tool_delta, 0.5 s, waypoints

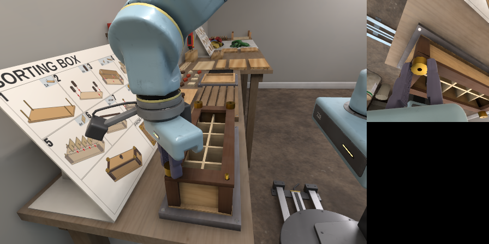R -41 209 270, 0 100 0, -52 0 85, 24. Base. Camera 297, -3 46 89, 100 7 0

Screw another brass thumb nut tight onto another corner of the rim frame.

R503499504501500473515 B500500500
